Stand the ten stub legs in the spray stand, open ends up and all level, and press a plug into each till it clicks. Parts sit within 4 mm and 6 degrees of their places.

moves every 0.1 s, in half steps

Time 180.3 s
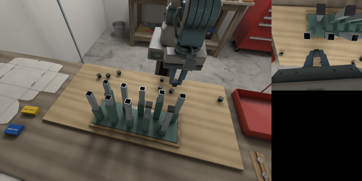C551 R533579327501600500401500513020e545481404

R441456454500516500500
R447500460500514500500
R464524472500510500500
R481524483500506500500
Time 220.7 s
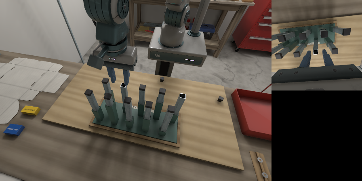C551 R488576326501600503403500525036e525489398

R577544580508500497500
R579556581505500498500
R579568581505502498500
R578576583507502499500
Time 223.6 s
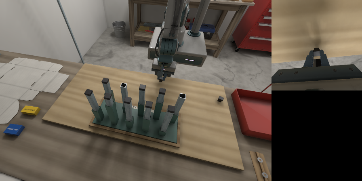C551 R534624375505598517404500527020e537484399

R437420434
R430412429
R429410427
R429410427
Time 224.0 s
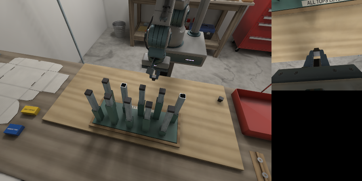C551 R519605359505598517403500526020e536482405

R427410426500498500500
R427410426
R427412426
R429414427e467522475
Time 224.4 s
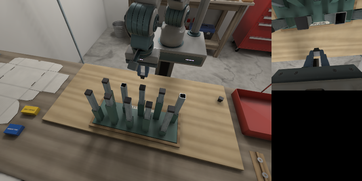C551 R505585344505598517403501525020e532484403

R429424427
R430442429500498500500
R442478441
R460508457
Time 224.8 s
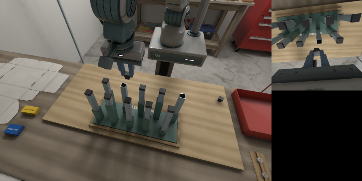C551 R491573329505598518403501524020e524491395

R478520475
R491518490
hold
hold
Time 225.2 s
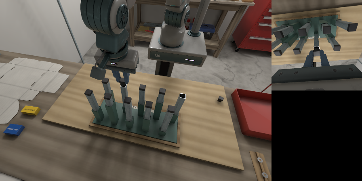C551 R488576326505598517403501524020e522494392

hold
R500504500
R500508500499500502500
R499518502
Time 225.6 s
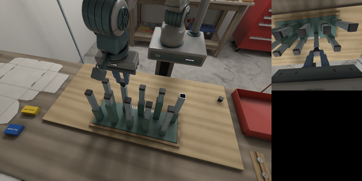C551 R488577326504598517403500524020e522494392

R501524503
R500532500
R501536498
R500530500
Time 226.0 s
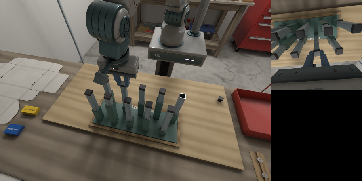C551 R488581326504598517403500524020e522495391

R500524500
R498514499
R500506500
R500504500
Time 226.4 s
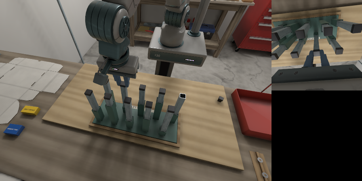C551 R488581326504598517403500524020e522495391

hold
hold
R500500500
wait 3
R500500500500500500516
R498502499
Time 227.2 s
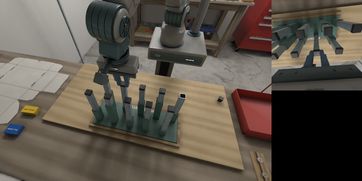C551 R488581326504598517403500524024e522495391

hold
hold
R500498500
R502496501
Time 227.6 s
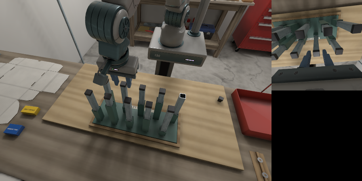C551 R488581326504598517403500524036e522495391

R502490501
R502480501
R511470500
R533464503498502499500
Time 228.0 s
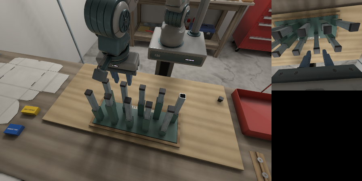C551 R489577326504598517403500524036e523494392

R564466507497506501500
R594480514497510503500
R616500514495512502500
R624524515496512500500
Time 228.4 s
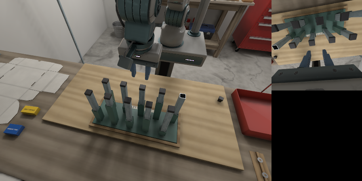C551 R507573329504599514405500530036e532486399

R624542515496512500500
R624554515495512502500
R624558515497512503500
R624558515497512503500
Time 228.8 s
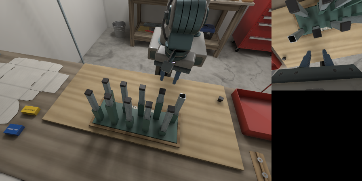C551 R533584332503599511408499539036e542482402

R622560514496512500500
R624558515496512500500
R624558515495512502500
R624558515495512502500
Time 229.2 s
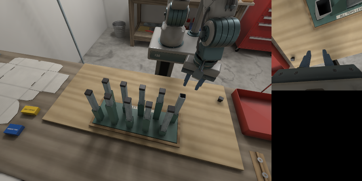C551 R559596336503600507412499547036e551482400

R624560515495512502500
R624558515495512502500
R624558515495512502500
R621558516496512500500
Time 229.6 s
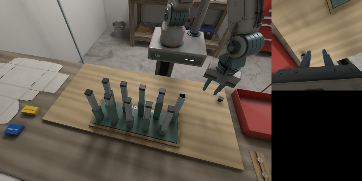C551 R585609340501600503416499554036e563486394

R610558516496512500500
R589554511496508500500
R560544506496506500500
R529526503
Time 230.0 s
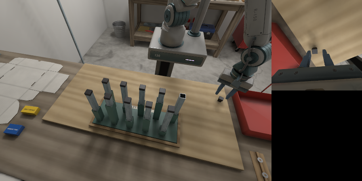C551 R604620342500600501420500560036e576492388

R510512502
hold
hold
R498500499
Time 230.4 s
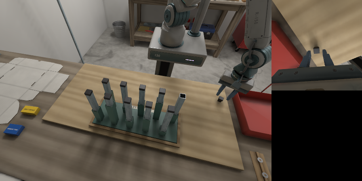C551 R605622343501600500420500560036e577493388

hold
hold
R502518501
R502534501502498501500
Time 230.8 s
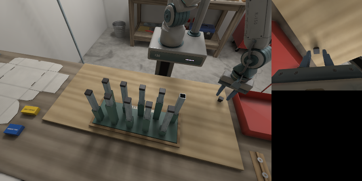C551 R605623343501600500420501560036e577493387

R501528498
R501512498500498500464
hold
hold
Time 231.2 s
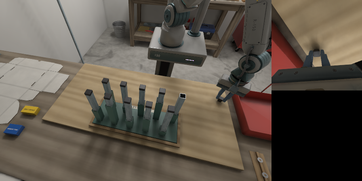C551 R605627342500600501419500559020e579496384

hold
R498498499
R493494497
R482484492500498500500
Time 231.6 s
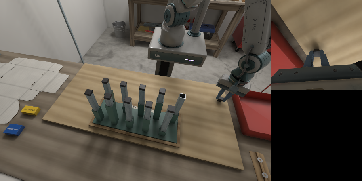C551 R604626342500600501419500559020e578495385

R457460484500492500500
R431436473500488500500
R413418465500486500500
R406412460500484500500
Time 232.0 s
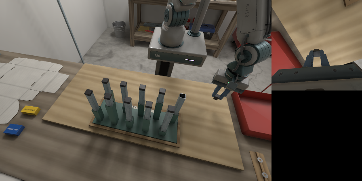C551 R592614337501600500415500553020e568489389

R402410459500484500500
R402410459500484500500
R402410459500484500500
R402410459502484501500
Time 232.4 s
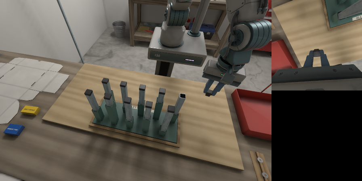C551 R569593327501600500409501541020e556484396

R402410459502484501500
R402412459500482500500
R403422462499482502500
R407440463499484502500
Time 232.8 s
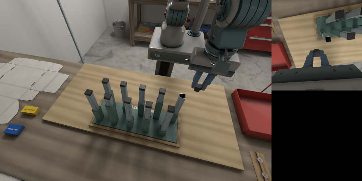C551 R549575318500600500404500529020e549483399

R424476468500488500500
R445506475500492500500e470516479
R469520487
R489516495499498502500
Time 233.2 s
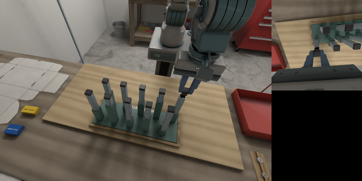C551 R539576314500600501403500524020e543485396

R498508499
hold
R500502500
hold
hold
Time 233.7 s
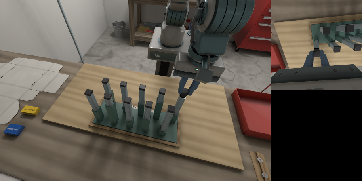C551 R539577314500600500403500524020e543486395

hold
R499502502
R499504502499500497500
R500514500
R500524500
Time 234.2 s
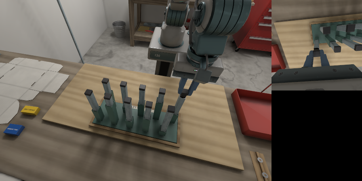C551 R539578314501600500403501524020e542486395

R500532500
R500534500
R500528500
R500520500
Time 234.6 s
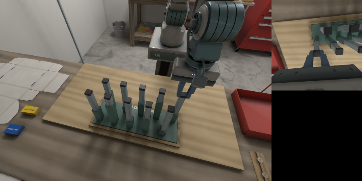C551 R539581314501600499403501524020e542486394

R500510500
R500502500
R500500500
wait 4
R502500501
hold
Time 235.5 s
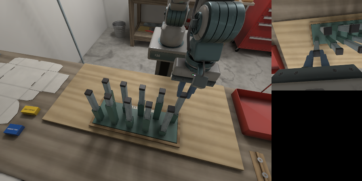C551 R539581314501600500403501524020e542486394

hold
hold
R500500500500500500516
hold
R500498500
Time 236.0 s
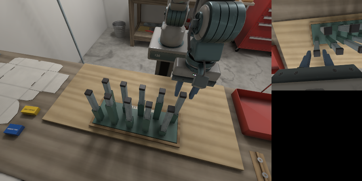C551 R539581314500600500403500524036e542486394

hold
R500498500
R500496500
R500486500
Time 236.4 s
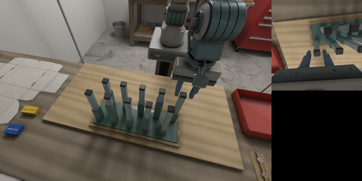C551 R539581314501600500403501524036e542486394

R499474502
R504464517
R512456540
R520454571
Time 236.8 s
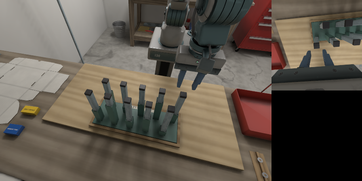C551 R540574317501600500403501524036e544483399

R526454602
R529456616502500501500
R530458615
R523468590
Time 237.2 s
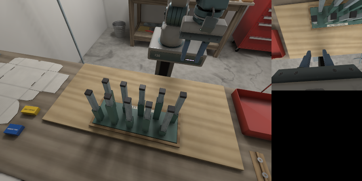C551 R546564342500600500403500524036e550474421

R513482556
R506492526
hold
hold
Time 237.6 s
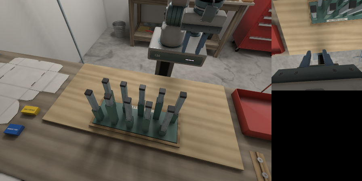C551 R547562348500600500403500524036e553472429

hold
hold
hold
hold
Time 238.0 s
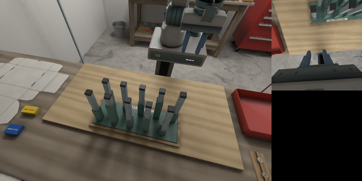C551 R547562348500600500403500524036e553472429

hold
hold
hold
hold
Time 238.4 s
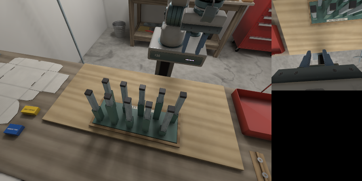C551 R547562348500600500403500524036e553472429

done
